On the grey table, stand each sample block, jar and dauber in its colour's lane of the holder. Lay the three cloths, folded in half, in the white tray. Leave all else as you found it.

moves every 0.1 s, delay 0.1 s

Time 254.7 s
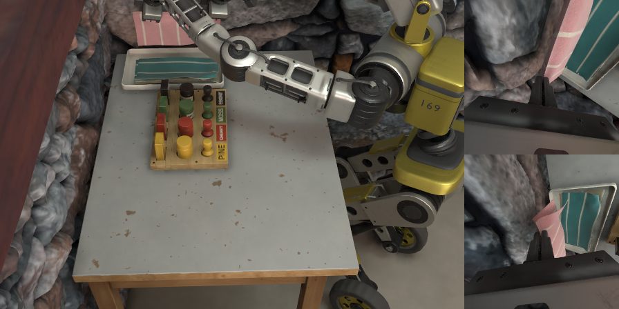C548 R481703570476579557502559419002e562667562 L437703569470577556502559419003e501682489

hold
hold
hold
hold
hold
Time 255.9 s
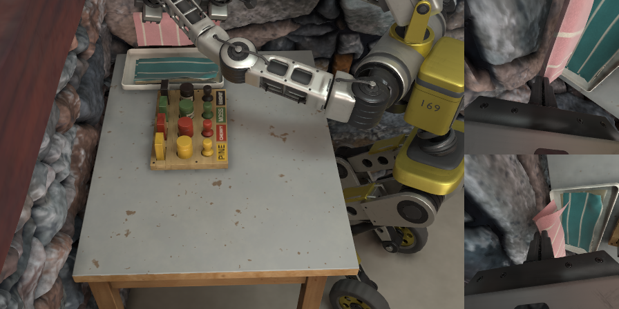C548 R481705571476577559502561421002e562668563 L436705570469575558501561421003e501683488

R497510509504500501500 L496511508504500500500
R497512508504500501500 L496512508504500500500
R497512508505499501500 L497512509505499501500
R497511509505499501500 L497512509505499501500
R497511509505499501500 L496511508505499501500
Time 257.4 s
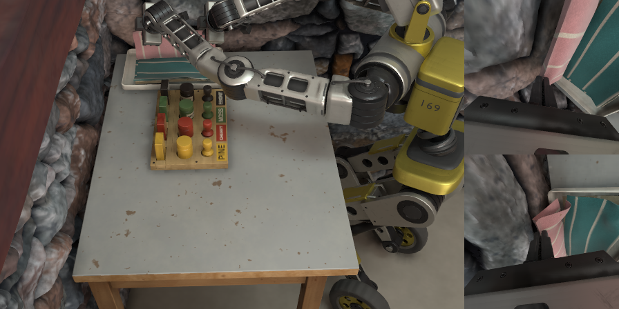C548 R477724576472571565501568427002e560677566 L433724575467569564501568427003e500696488

R500510486494500499500 L500510487493500499500
R500511486493500499500 L500510487494500499500
R501511487493501499500 L500511487494501499500
R501510487493501499500 L500511487493501499500
R500511487493500499500 L500511487493500499500
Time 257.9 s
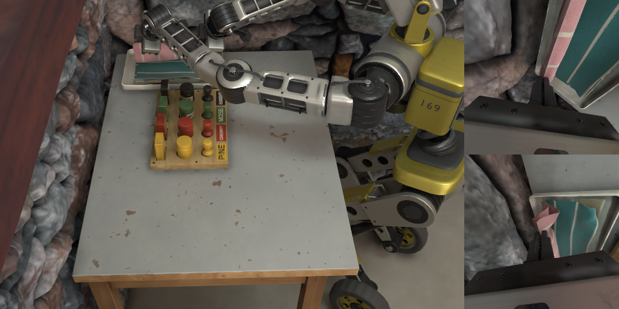C548 R478730569474579555502558418002e559680564 L433730568469578555502558419003e499696486

R500511488494500500500 L500511488493500499500
R500512488494500500500 L500513488493501499500
R501512489493500500500 L500512489493501500500
R501512489493500500500 L500513489494500500500
R501512489494500500500 L501513489494500499500
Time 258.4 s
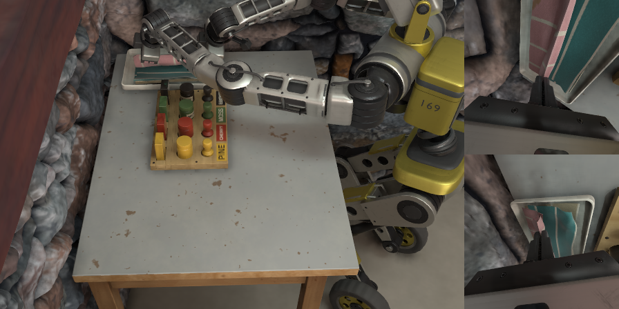C548 R478737562474585545502547412002e559682564 L433737561471584545501548412003e499697485

R500512489494500500500 L500513488494500499500
R500512489495500500500 L500511490495500500500
R500510491496500500500 L500509491496500500500
R500507492497500500500 L500507492
R501505495 L500505495499500500500
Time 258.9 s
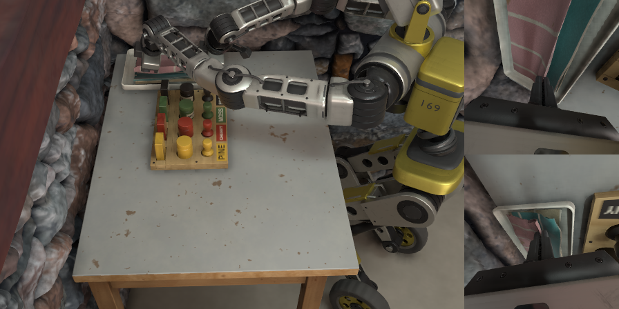C548 R478742557474589538502540408002e558685564 L433742556471588538502540409003e499699483

R501503497 L500503497499500500500
R500501499 L500501499499500500500
hold
hold
hold
R500500500499500500514 L500500501500500500514
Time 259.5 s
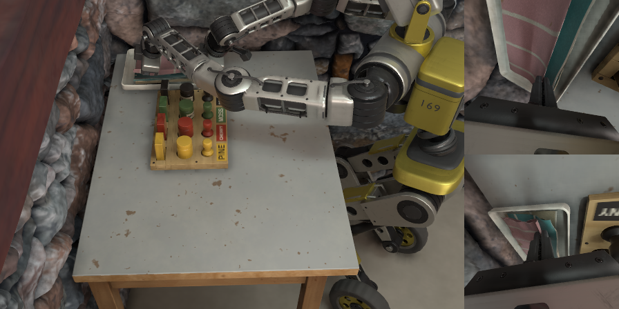C548 R478743556474589538502540408002e558686563 L433743555472588537502539408003e499699483

hold
hold
hold
R500500500500500500510 L500500500500500500510
hold
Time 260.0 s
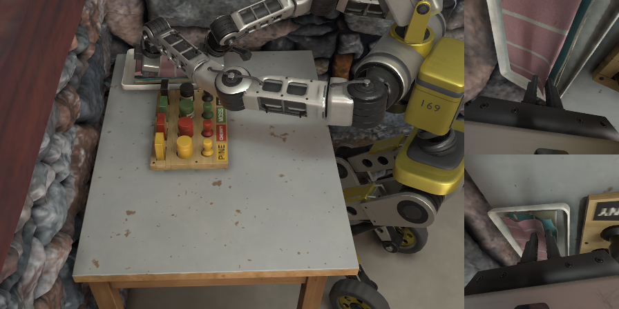C548 R478743556474589537502539408026e558686564 L433743555472588537502539408027e499699483

hold
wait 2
R501498499 L501498499
R502495498 L502495498e498495494
R503489496 L503490495
R504485494 L504485494
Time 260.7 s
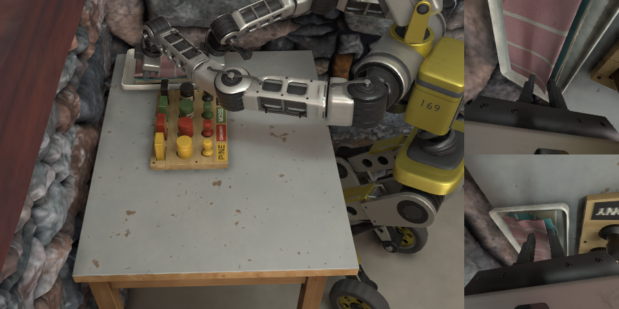C548 R479741555474589537502539408026e558684564 L434741554471588537502539408027e498697481

R505481493 L505481493
R505478495500500499509 L506478494500500500509
R503476499499500499500 L505476499499500499500
R502476504498501499518 L503476504499500499510
R501477508498501499500 L502476508
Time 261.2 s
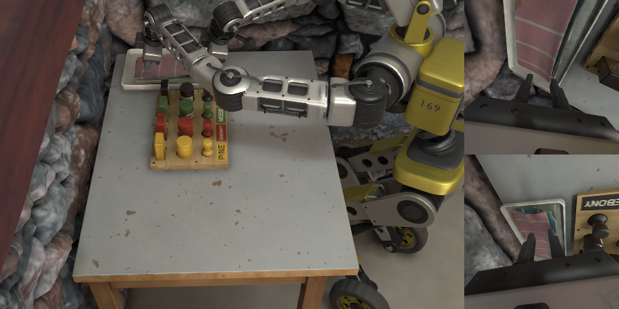C548 R481729554475590536502537407026e560677565 L436729553472589536502539408044e497692478

R500477507498500499524 L502477507499501499507
R500479506498500499500 L501478507
R500481506 L501481506
R499487505499500499500 L501487504
R500493502 L500493502
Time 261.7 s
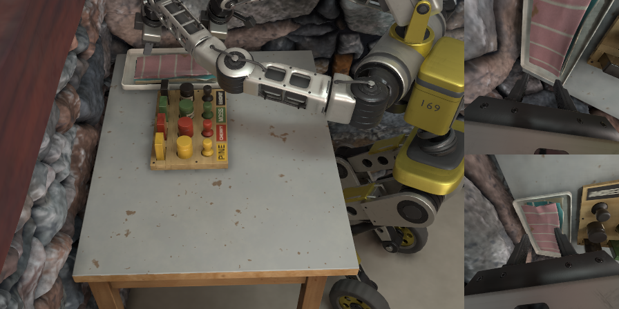C548 R481718557477591533502534406050e561673565 L437718556473589536502538407051e499686485

R500497501 L500497501
R500498501
hold
hold
hold
B497500500
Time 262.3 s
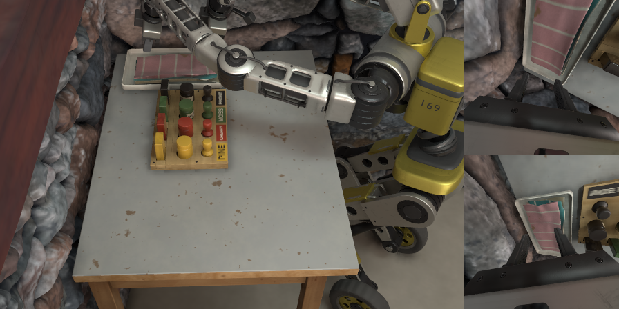C548 R481717558477591533502534406050e561673565 L437717556473589536502538407051e499685485

B488500500
B476500500
L501498500500500500500 B464500501
B453500501
B445500501
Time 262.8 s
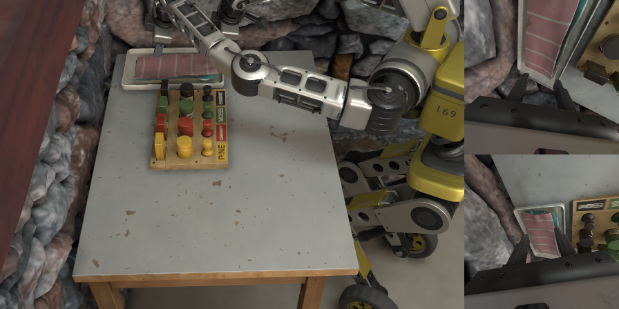C548 R493717549477592533503534406050e573673556 L449717548473590536502538407051e512685477

B440500500
B439500500
B440500501
B443500501
B450500501
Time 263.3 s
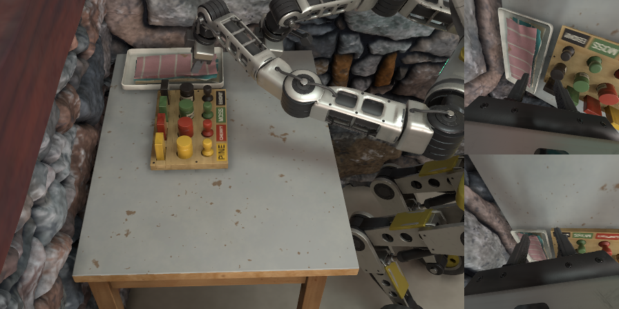C548 R520717530477591533503534406050e600673538 L477717529473589536502538407051e540685458

B460500501
B471500500
B483500500
hold
hold
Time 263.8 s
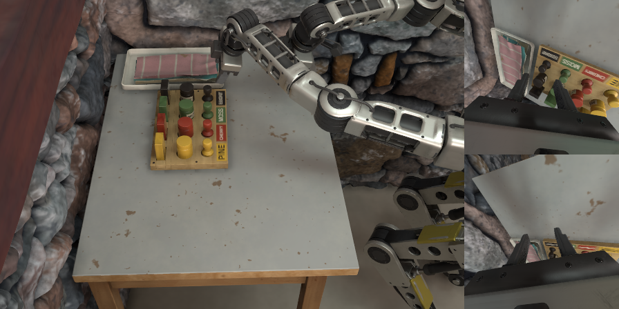C548 R532717522476591533503535406050e612673530 L489717521473589536502538407051e551685450

R499501500
hold
hold
hold
hold
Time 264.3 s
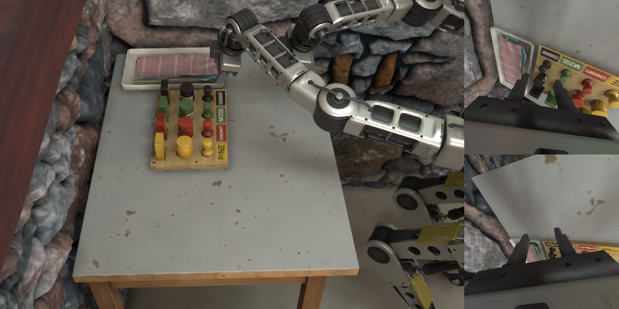C548 R532717522477591533503534406050e612673530 L488717521473589536502538407051e551685451

hold
hold
hold
hold
hold
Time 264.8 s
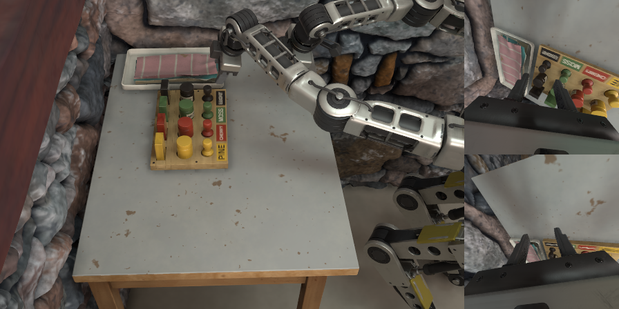C548 R532717522477591533503534406050e612673530 L488717521473589536502538407051e551685451

done
